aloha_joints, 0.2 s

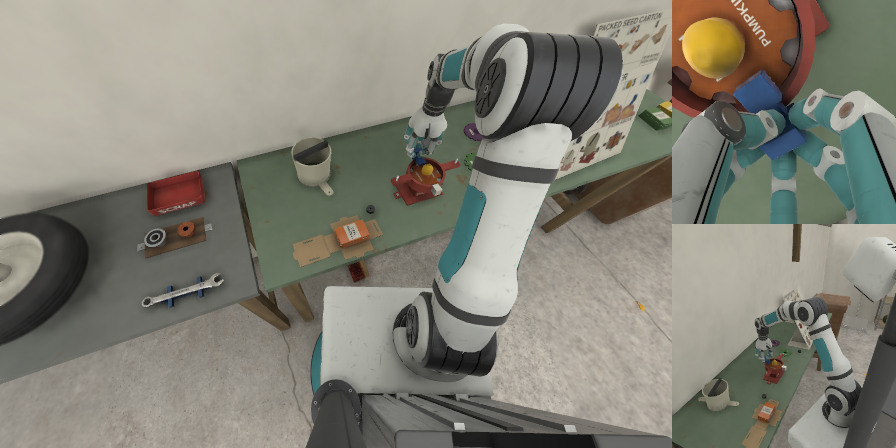R joints 7 29 94 -1 58 -27, 621 -67 968, -2 -1 -100, 93 36 -2, 10, tips 0 -13 146, 19 -7 146, 8 11 145, -8 11 146, -18 -7 146. Torso joints 653. Base. Camera 8 187 1581, 48 1 -88, 2 -100 0
[0.116, 0.513, 1.633, -0.010, 1.011, -0.479, 0.06, 0.000, -0.013, 0.146, 0.019, -0.007, 0.146, 0.008, 0.011, 0.145, -0.008, 0.011, 0.146, -0.018, -0.007, 0.146, 0.653, 0.000, 0.000, 0.000]

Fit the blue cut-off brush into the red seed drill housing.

[0.117, 0.519, 1.635, -0.009, 1.004, -0.480, 0.00, 0.000, 0.010, 0.130, -0.010, -0.002, 0.127, 0.003, -0.010, 0.131, -0.004, -0.011, 0.134, 0.011, -0.001, 0.126, 0.653, 0.000, 0.000, 0.000]
